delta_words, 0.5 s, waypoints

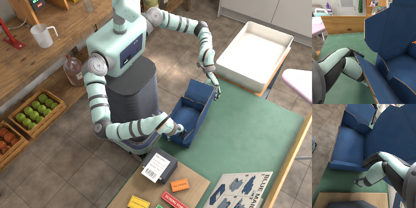R 22 1085 572, -16 98 -9, 88 18 44, 42, tips 13 11 104, 18 68 105, 4 65 103. L 202 1098 823, -45 71 -55, -83 -9 56, 81, tips 12 10 103, 18 -88 105, 3 -90 105. Base. Camera 1175, -5 82 57, 100 6 0

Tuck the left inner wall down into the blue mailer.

R down 15 tipleft 2 open 14t500499500i500498500m499530501 L left 23 down 16 near 51 tipnear 4 cw 9 tipleft 8i500498500m500500500 B500500500
